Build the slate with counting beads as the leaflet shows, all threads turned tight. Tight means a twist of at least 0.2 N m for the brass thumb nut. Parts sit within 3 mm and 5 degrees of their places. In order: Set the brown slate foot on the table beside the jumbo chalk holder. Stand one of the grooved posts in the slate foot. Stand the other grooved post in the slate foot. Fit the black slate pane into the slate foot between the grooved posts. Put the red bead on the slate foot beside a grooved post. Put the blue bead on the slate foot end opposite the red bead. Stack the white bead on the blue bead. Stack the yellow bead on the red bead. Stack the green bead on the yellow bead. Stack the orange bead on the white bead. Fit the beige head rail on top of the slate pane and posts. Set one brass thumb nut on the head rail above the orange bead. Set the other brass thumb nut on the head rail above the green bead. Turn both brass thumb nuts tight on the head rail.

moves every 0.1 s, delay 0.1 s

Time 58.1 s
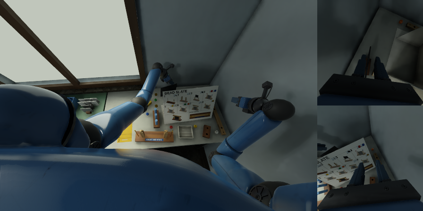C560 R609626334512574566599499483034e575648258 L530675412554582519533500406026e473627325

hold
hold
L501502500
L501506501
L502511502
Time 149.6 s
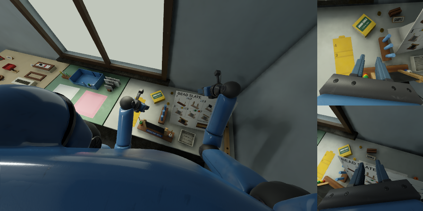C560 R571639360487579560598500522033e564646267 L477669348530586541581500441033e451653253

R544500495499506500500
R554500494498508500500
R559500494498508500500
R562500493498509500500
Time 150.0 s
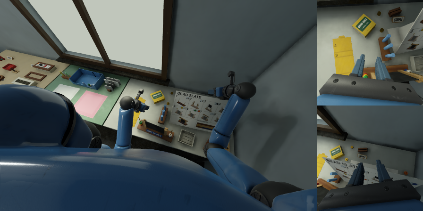C560 R591639358492580560599501512037e570645268 L477669348530586541581500441033e451653253

R563500492498509499500
R562499492499509499500
R562500492499509499500
R562500492498509500500
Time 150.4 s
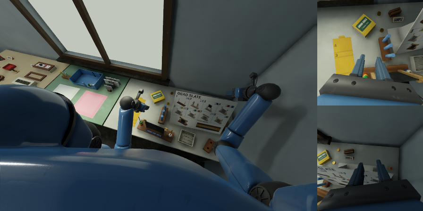C560 R619639355500581558600501499037e581642270 L477669348530586541581500441033e450653253

R560502492498509500500
R552510493499508499500
R541522495499506499500
R525537497499504499500
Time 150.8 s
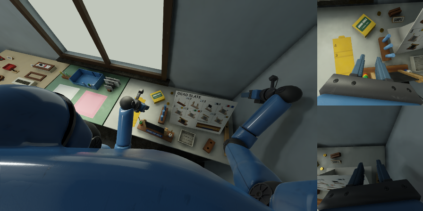C560 R643643352507583556599501487037e591637270 L477669348530586541581500441033e450653253

R511549499
R503557500
R499561500
R498562500
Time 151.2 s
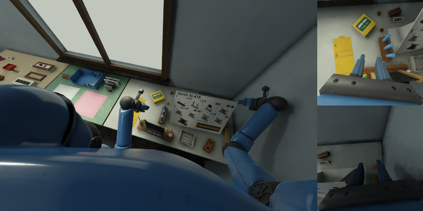C560 R649664351508583555599500485037e590640266 L477669348530586541581500441033e451653253

R498562500
R499562500
R498561500
R498552500
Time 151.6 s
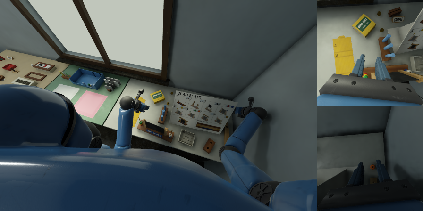C560 R649692351508583555599500484037e586643263 L477669348530586541581500441033e450653253

R497541499
R498525499
R498512499
R499504500
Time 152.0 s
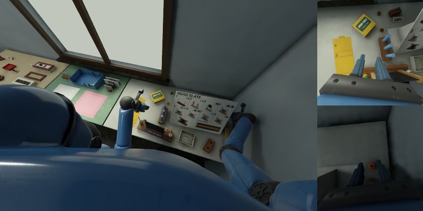C560 R648707351509583555599500484037e587642263 L477669348530586541581500441033e450653253

hold
hold
R500500500
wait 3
R501501501500501500500
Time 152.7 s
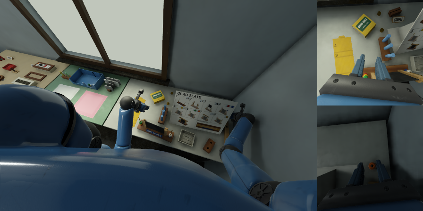C560 R648708351509583555599500484037e587642264 L477669348530586541581500441033e450653253

R502503503
R502507504500502500500
R503511504500502500500
R503514503500502500500
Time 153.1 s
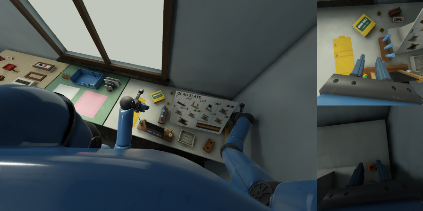C560 R649710352510583555598500482037e588641265 L477669348530586541581500441033e451653253

R502514502
R500510501
R499506499
R500503499
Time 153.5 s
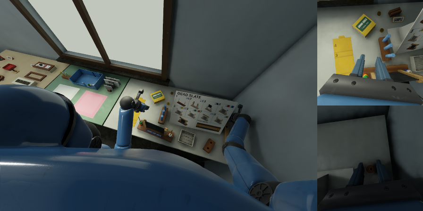C560 R649715353511583555598500481037e590639267 L477669348530586541581500441033e450653253

hold
hold
R500500500500500500484
hold
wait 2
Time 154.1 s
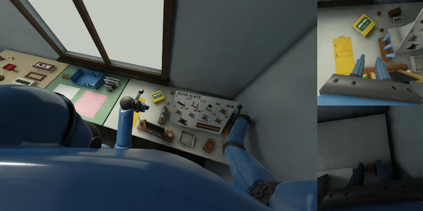C560 R650716353511583555598500481037e590639268 L477669348530586541581500441033e450653253

hold
hold
R500499500
R500495500500500500495
R500490500
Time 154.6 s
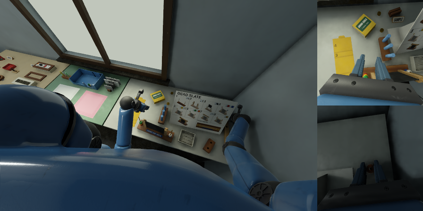C560 R650716353511583555598500481025e590639268 L477669348530586541581500441033e451653253

R499484500
R499479499
R500481499
R500487500
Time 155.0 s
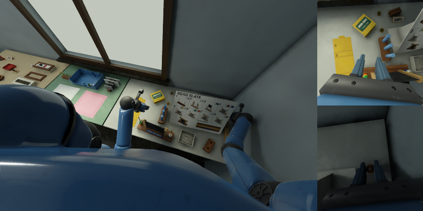C560 R649709353511583555598500481025e588641266 L477669348530586541581500441033e450653253

R500494500
hold
hold
hold
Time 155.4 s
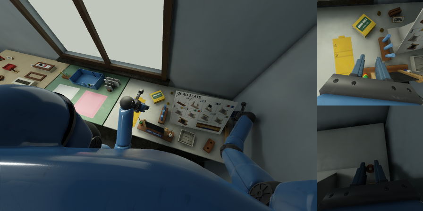C560 R649706353511583555598500481025e588641265 L477669348530586541581500441033e450653253

R500494500
R500486501
R500473501
R501459501
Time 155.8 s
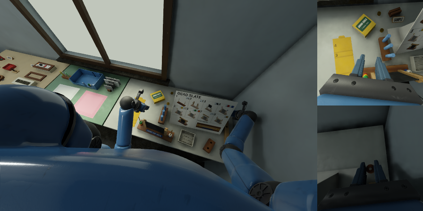C560 R649702353511583555598500481025e587641265 L477669348530586541581500441033e450653253

R501449500
R500443500
R500440500
R500439500
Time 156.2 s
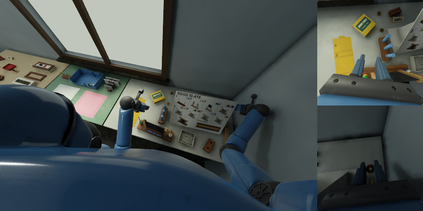C560 R650679353511583555598500481025e587642264 L477669348530586541581500441033e451653253

R500440500
R499442500
R492449498500498501500
R482461494500495501500
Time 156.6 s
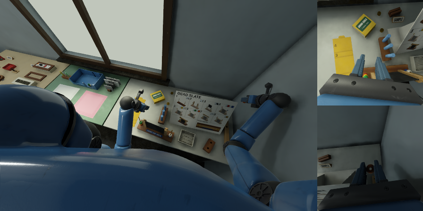C560 R649653353511583555598500481025e591638268 L477669348530586541581500441033e450653253

R469479488500490500500
R457495484500486500500
R447505481500483500500
R442510480500482500500
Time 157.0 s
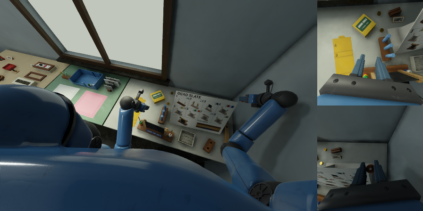C560 R634646347502583556600500497025e588640267 L477669348530586541581500441033e450653253

R442512479500481501500
R441513478500481501500
R441513478500481501500
R441513478500481500500
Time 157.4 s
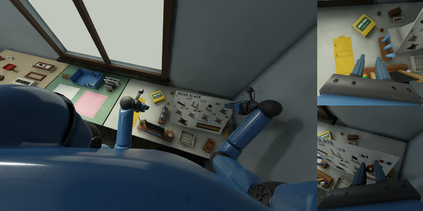C560 R609650338487583555597500524025e576648257 L477669348530586541581500441033e451653253

R442512477500481500500
R441512477500481501500
R441512478500481501500
R441513477500481501500
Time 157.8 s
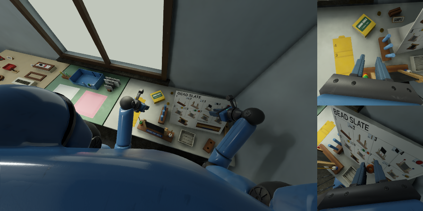C560 R583655328472583549586499550025e565652246 L477669348530586541581500441033e451653253

R441512477500481501500
R442512476500481500500
R442512476500481500500
R442512476500482501500
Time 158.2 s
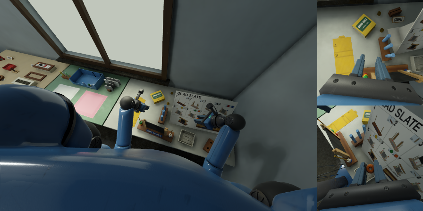C560 R558660318460583539569499572025e556654233 L477669348530586541581500441033e451653253

R443512477500482501500
R445512477500482501500
R453510480500484501500
R465508484500488501500
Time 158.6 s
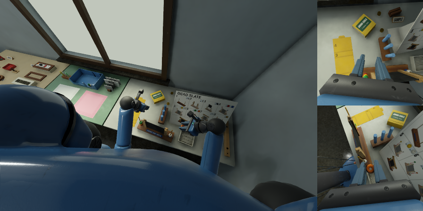C560 R534665308451583527548499588025e553653222 L477669348530586541581500441033e451653253

R478505490500493501500
R489503495500496500500
R496501498
hold
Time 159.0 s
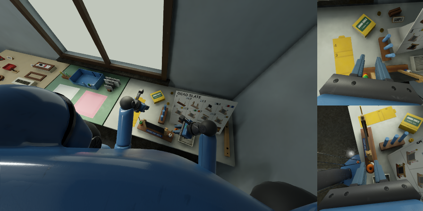C560 R526667304449583523539499592025e555653218 L477669348530586541581500441033e451653253

hold
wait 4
R497500501
R494500501
R492502502
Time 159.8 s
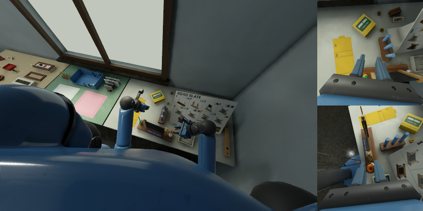C560 R525667304449583523539499592025e555653218 L477669348530586541581500441033e451653253

R490503503
R490506503500500499500
R492509503
R495514502
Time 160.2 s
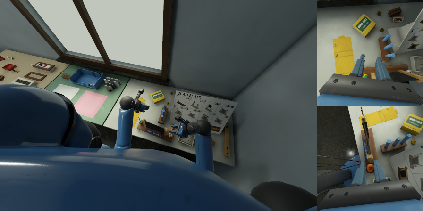C560 R521669305449583522539499592025e556653219 L477669348530586541581500441033e451653253

R498519501
R500525500
R500530500
R500533500
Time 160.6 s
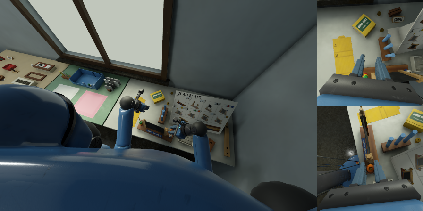C560 R520679306449583522539499592025e556653217 L477669348530586541581500441033e450653253

R500534500
R500532499
R500529499
R500522499
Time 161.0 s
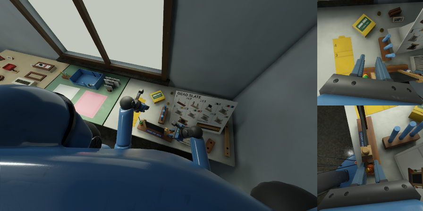C560 R520694306449583522539499592025e557652213 L477669348530586541581500441033e451653253

R500515499
R500509500
R500505500500500500510
R500502500500500500508
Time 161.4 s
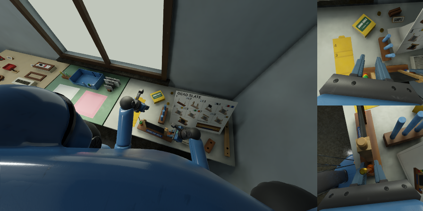C560 R520700306449583523539499592025e557652213 L477669348530586541581500441033e451653253

hold
hold
hold
hold
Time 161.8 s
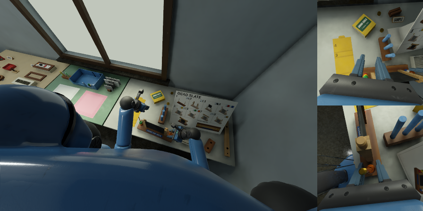C560 R520700306449583523539499592033e557652213 L477669348530586541581500441033e451653253

hold
hold
R502496499 L495500504500498500500
R504491498 L488501510501496500500
R508482497 L478503519501494499500
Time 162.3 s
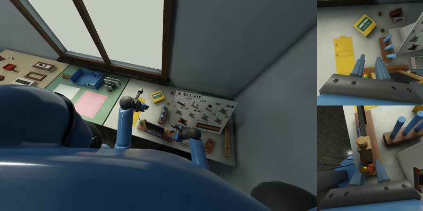C560 R520699305449583523539499592033e557652212 L476669350529586541582500443033e451653253

R513475497500501500521 L469504526502491499500
R521475503500505500500 L462504533502488499500
R528479511500509500500 L456505536502487500500
R538487521500515500500 L454505537503487500500
